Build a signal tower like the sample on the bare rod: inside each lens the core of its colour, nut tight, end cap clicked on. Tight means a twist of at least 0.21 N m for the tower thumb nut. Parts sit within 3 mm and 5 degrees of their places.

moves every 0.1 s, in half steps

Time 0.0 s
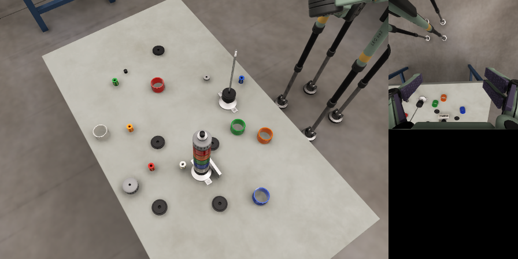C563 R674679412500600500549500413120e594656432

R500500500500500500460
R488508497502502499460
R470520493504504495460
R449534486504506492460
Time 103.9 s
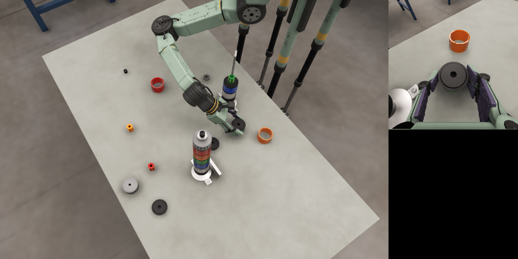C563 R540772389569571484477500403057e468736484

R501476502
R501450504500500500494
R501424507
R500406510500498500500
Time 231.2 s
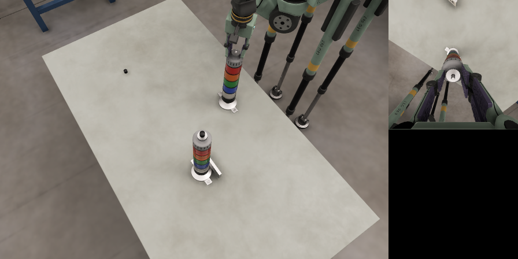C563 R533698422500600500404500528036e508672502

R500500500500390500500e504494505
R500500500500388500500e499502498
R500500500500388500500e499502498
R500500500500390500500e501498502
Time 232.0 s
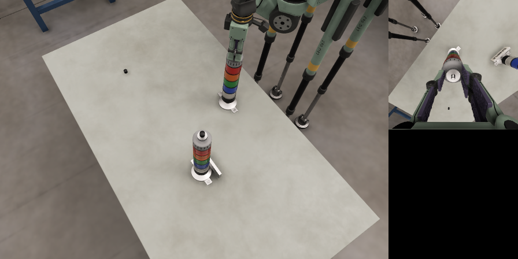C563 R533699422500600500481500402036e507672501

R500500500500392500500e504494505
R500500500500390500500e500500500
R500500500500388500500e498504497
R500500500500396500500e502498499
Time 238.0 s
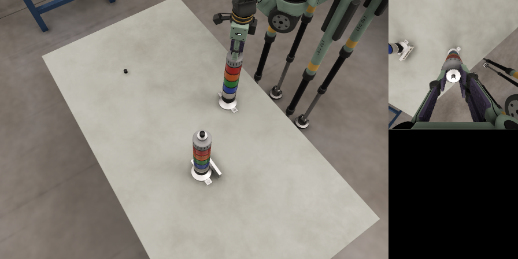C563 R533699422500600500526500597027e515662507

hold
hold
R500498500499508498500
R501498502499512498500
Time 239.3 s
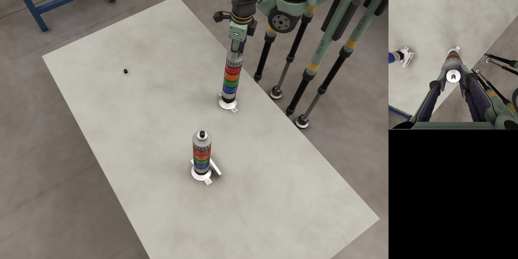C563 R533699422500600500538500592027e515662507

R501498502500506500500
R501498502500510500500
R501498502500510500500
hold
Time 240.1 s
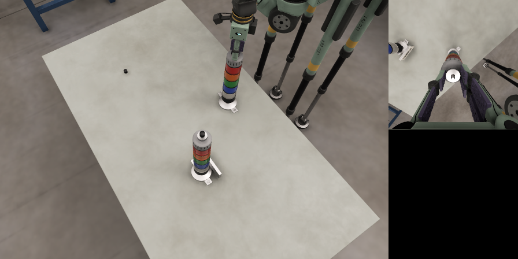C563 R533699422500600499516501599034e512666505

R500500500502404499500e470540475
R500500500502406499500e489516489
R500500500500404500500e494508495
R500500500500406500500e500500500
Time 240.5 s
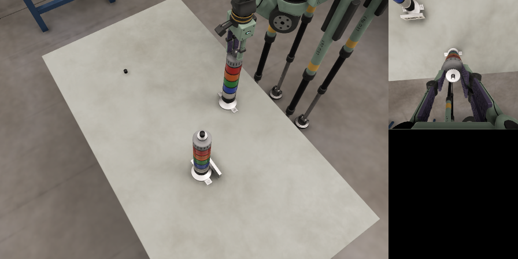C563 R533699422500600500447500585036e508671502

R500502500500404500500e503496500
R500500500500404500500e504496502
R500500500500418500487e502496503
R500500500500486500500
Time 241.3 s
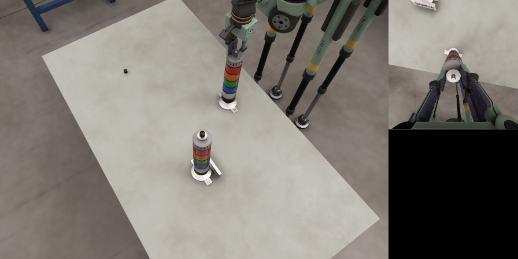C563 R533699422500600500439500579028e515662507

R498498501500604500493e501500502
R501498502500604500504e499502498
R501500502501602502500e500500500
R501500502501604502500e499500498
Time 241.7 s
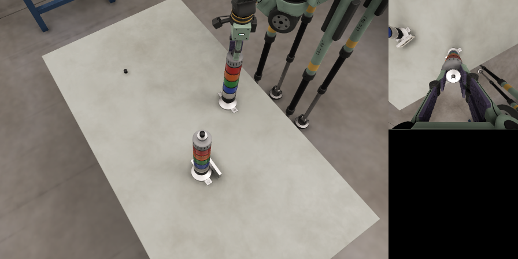C563 R533699422500600500512500599028e515662507

R501498502500602500500e508490504
R501500502500604500500e512486506
R501498502500596500500e520476510
R501498502502562499500
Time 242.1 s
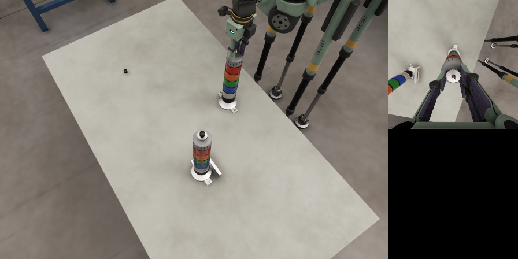C563 R533699422499600499576501565028e518659509

R501498502
hold
hold
R501498502500458500510
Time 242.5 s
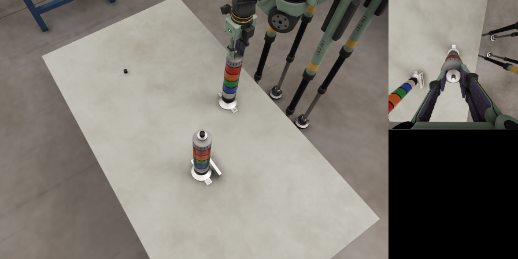C563 R533699422500600500582500557027e519657509

R501498502500416500509
R501498502500398500500e447566468
R500500500500398500500
R499502498500398500500e470540475
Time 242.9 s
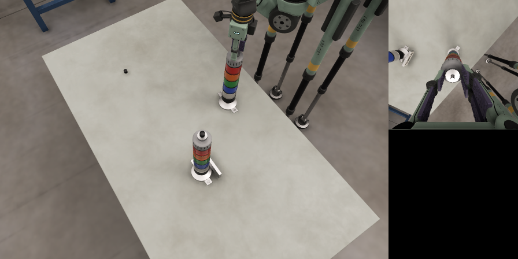C563 R533699422500600499528501596036e509670503

R499502498500398500500e494508492
R501500502501400502500e502498499
R501500502500402500500e498504494
R500500500502398499500e498502497
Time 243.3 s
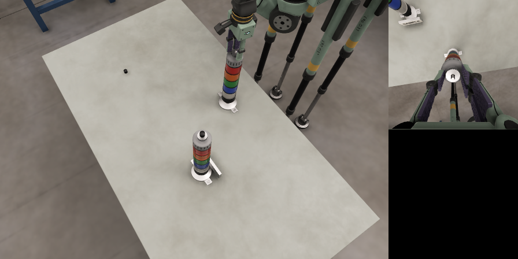C563 R533699422500600500455500589036e508672502

R500500500500398500500e500500500
R502500499500400500500e501498502
R500500500500416500487e509486508
R500500500500484500500e527462522
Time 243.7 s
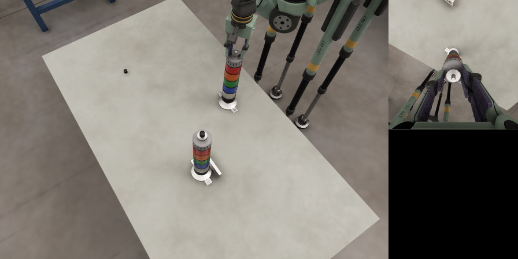C563 R533699422500600500407500537036e508670503

R500500500500560500500
R500500500500596500500e538452526
R500500500500600500500e516482511
R500498500500604500500e508492504
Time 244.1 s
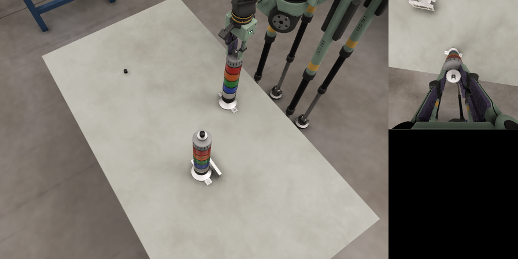C563 R533699422500600500442500581028e515662507

R500498500500600500493e504496502
R501500502500574500504e497502500
R500500500501550502500e492508496
R501500502500536500500
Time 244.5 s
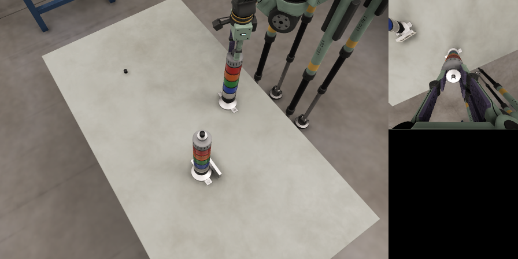C563 R533699422500600500495500600028e515662507

R501500502500532500500e511490507
R501500502500534500500e502496503
R500500500500540500500e496504498
R500500500500498500500e500500500
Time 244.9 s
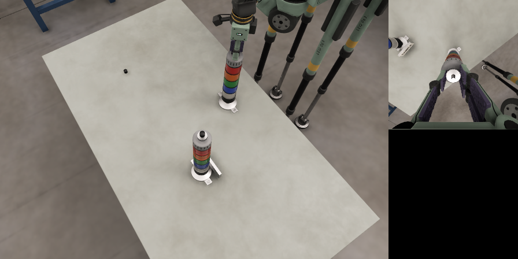C563 R533699422500600500522500598027e515661507

hold
hold
hold
hold
R500500500500500500490
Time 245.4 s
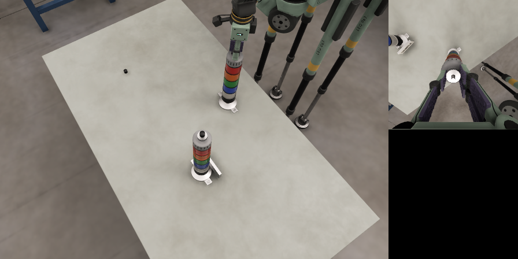C563 R533699422500600500513500599027e516661508

hold
hold
R500500500500510500500e496504498
R500500500500524500500e491510495
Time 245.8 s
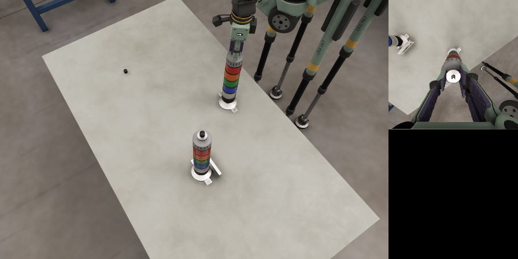C563 R533699422500600500515500599027e515662507

R500500500500536500500e499502498
R503500500500538500500e501498502
R503500500500538500500e497504500
R500500500500536500500e498502501
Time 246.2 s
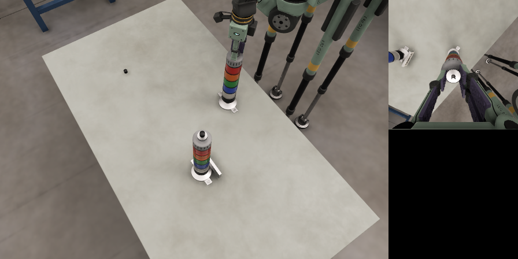C563 R533699422500600500540500592027e515662507

R500500500500526500500
hold
hold
R500498500499508498500
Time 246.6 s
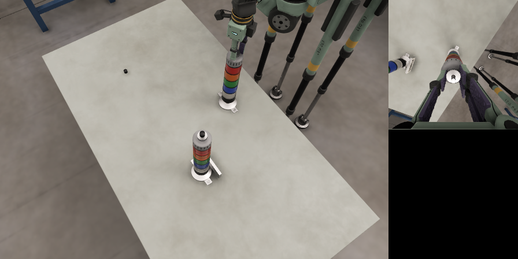C563 R533699422499600500550500587027e515662507

R500498500499512498500
hold
R502498499500504500500
hold
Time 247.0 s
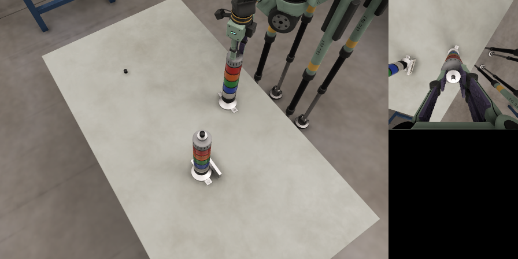C563 R533699422500600500555500584027e516661508

hold
R502498499500506500500
R502498499500512500500
hold
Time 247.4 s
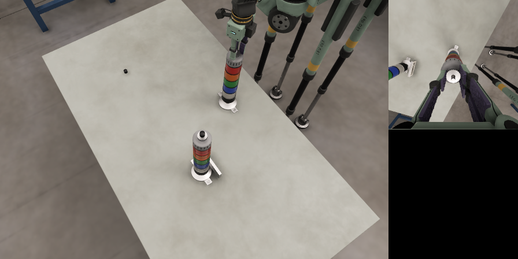C563 R533699422500600500558500581027e517660508

hold
R500500500500508500500
R500500500500512500500
hold
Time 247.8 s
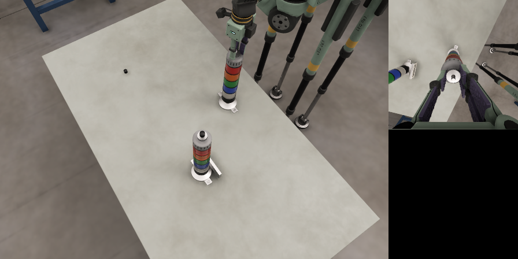C563 R533699422500600500562500578027e518659508

hold
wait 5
R500500500500508500500
R500500500500512500500
R500500500500510500500
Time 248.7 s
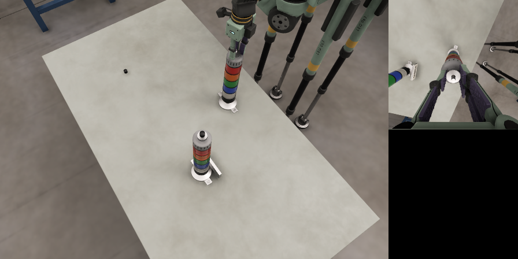C563 R533699422500600500565500576027e518658509

hold
hold
R502500499500502500513
hold
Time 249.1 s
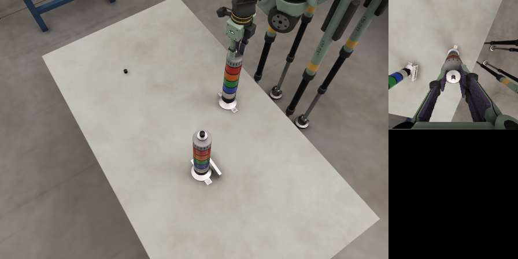C563 R533699422500600500567500575028e519658509

hold
R501500502
hold
hold
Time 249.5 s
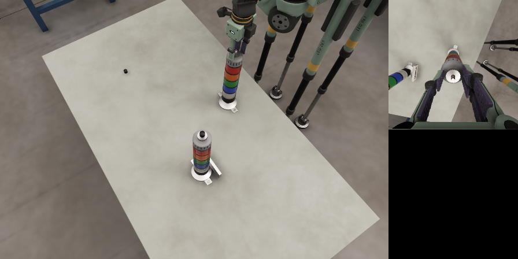C563 R533699422500600500567500574040e519658509

R493496508
R480488520
R462498539e499530538
R442524560e498552557
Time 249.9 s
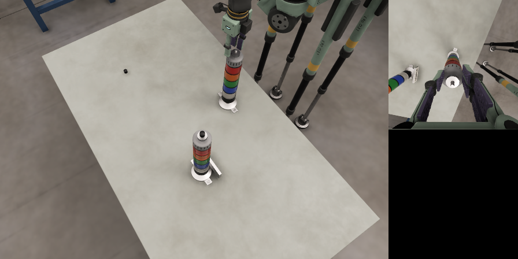C563 R529698427500600500567500574040e519661513

R434548569500500500497e504562568
R434558569e509564567
R435560566e512562559
R432560560e524542554
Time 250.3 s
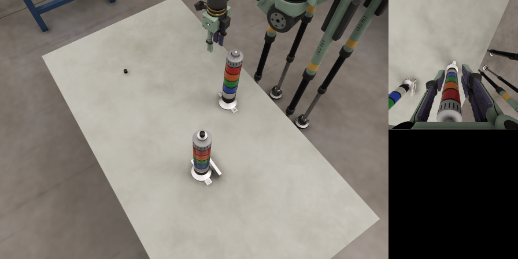C563 R514710442500600499567500574037e521675528

R426558555501502502500e532522548
R418558551
R415556543e516516523
R413556537502500503500e513500513
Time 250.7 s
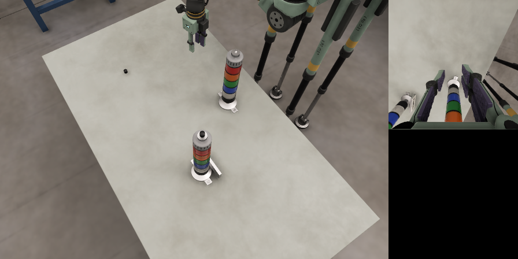C563 R497723453500600500568500574037e526681536

R406552532e498508501
R403548525
R401548519
R399548517
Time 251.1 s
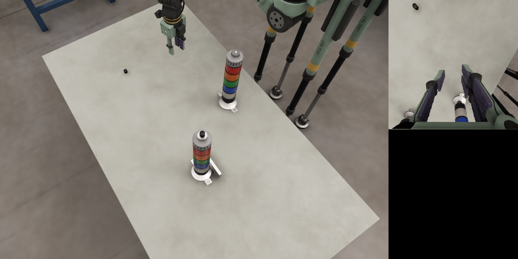C563 R476734459500600501568500574037e523685535

R398548515501502504500
R400550511
R399550510
R396550509501500502500
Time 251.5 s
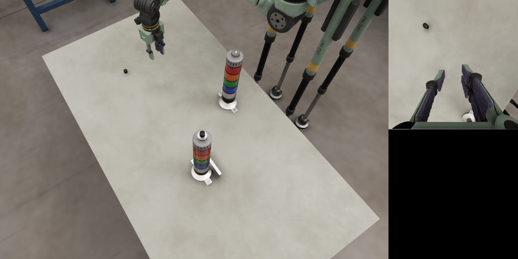C563 R455745462499600501568500573037e516691529

R398552508
R399554507498500501500
R402554507
R404560506
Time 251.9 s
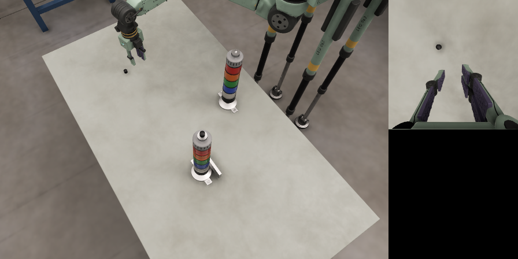C563 R433756465501600500568499573037e507698517

R417558504500500503500
R440550501
R460536501500500503500
R479526499
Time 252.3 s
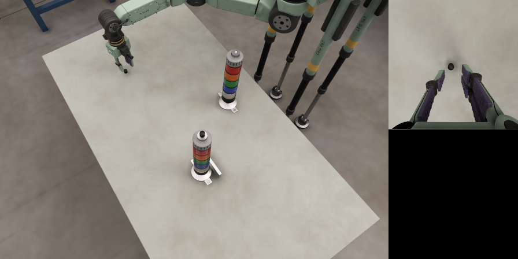C563 R420767466501600500568499573037e501705505

R490516497
R496510498
hold
hold
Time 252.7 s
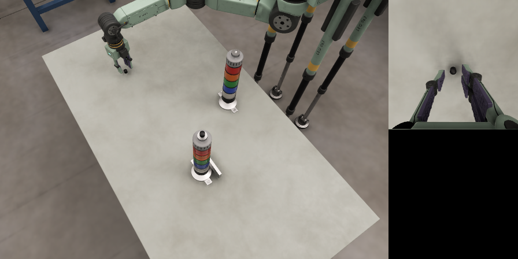C563 R419770466500600500568500573037e501706504

hold
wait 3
R500510500
R499518498
R499522498
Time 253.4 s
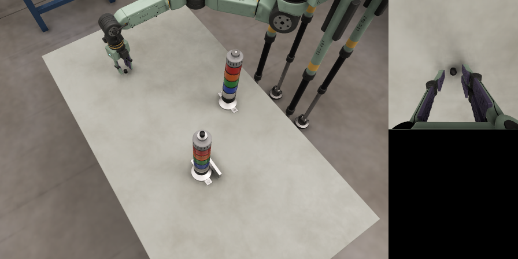C563 R419772466500600500568500573037e501707504

R499520498
R500516500
R500512500
hold
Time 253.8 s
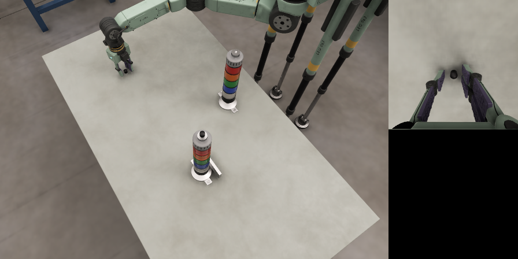C563 R418775466500600500568500573037e500709504

hold
hold
R500500500500500500471
hold
hold
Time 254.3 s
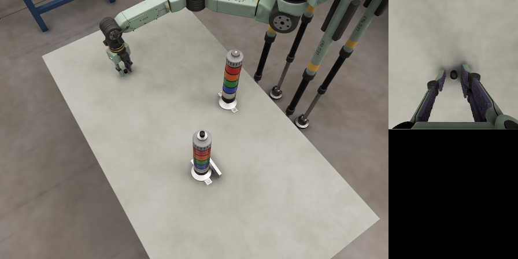C563 R418775466500600500568500573030e500709503

hold
hold
hold
hold
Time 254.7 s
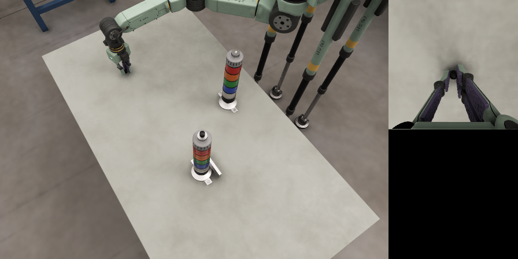C563 R418775466500600500568500573014e500709503

hold
R502486499
R508462497
R523438490
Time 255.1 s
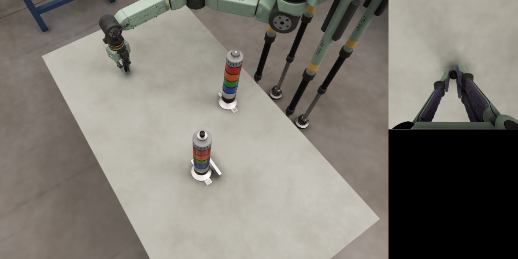C563 R420770465500600500568500573014e501707504

R542420483
R559416475500498500500
R570422469
R574426465
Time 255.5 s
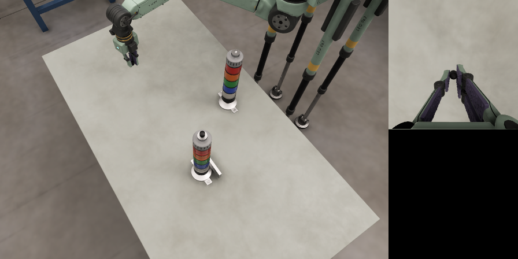C563 R433753459498600500568501574014e505697513

R577430463499498496500e516470523
R579434464
R582434465500498497500
R583432466
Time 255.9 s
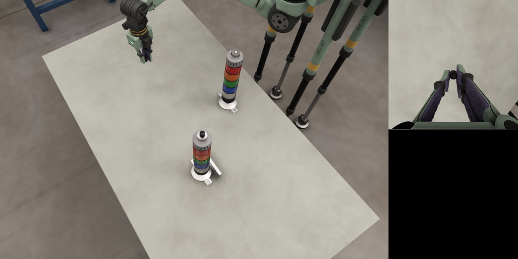C563 R450738451499600500567500575014e509690518

R584432465499498498500
R583434466
R581436468500498497500
R584434468500498497500
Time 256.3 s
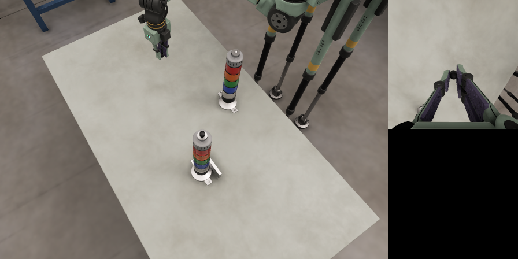C563 R468724444499600500566501575014e513681520

R582434469
R584432468499498498500
R585434470499496498500
R584434471
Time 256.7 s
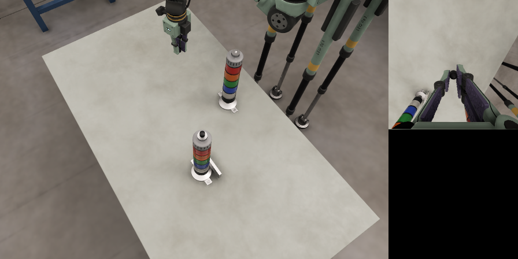C563 R486709437499600500564501577014e516672520

R585434470500498497500
R588436470500498497500e510462480
R590440469500496497500
R591444467
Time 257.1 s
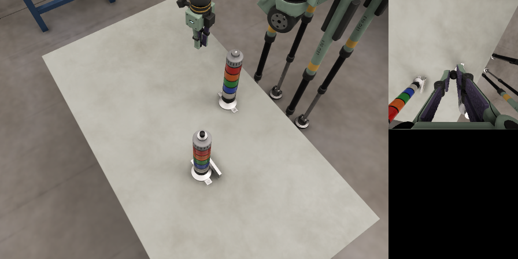C563 R505696431499600500563500578014e519663516

R593450466499496498500e500476470
R600458466499496498500e489488463
R602476465500496497500e492482461
R590492469500496497500e493484465
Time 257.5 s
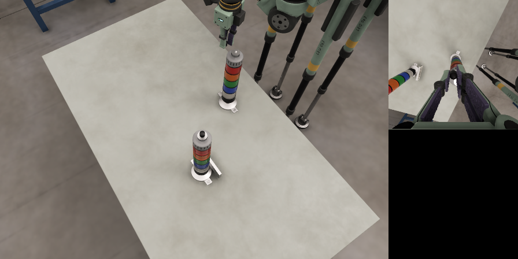C563 R526689423499600500561500579014e519658509

R572502475499496498500e482502466
R548508483e479512473
R528510491e488508484
R516508495
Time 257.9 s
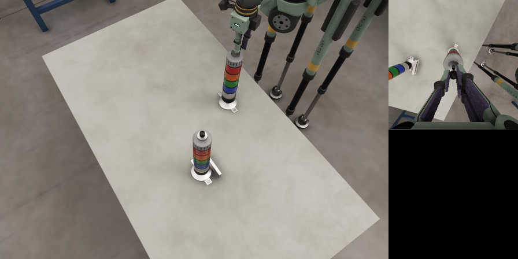C563 R535691420500600500560500580014e516658504

R508504497
R502504499
hold
R500500500
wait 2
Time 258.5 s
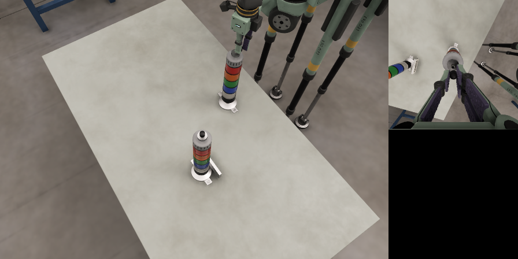C563 R536691420500600500560500580014e516658504

hold
R498500501
R492500503
R489500506
R489500506
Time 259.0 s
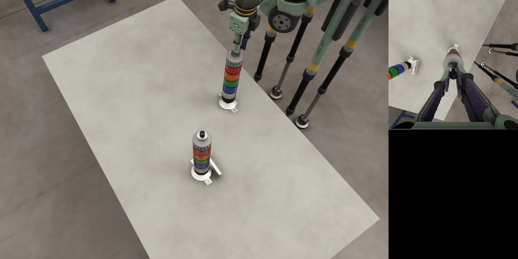C563 R534691421500600500560500580014e516659505

R492502506
R494504505
R497506502
R500506500
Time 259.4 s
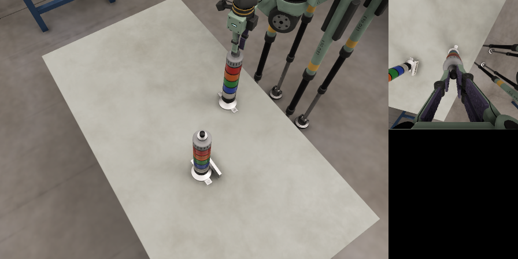C563 R533692422500600500560500580014e516660506

R500508500
R500508500
R500510500
R500510500
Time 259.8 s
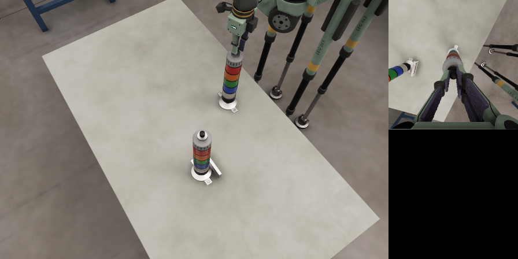C563 R533694422500600500560500580014e515660506

R500508500
R500508500
R500512500
R500516500
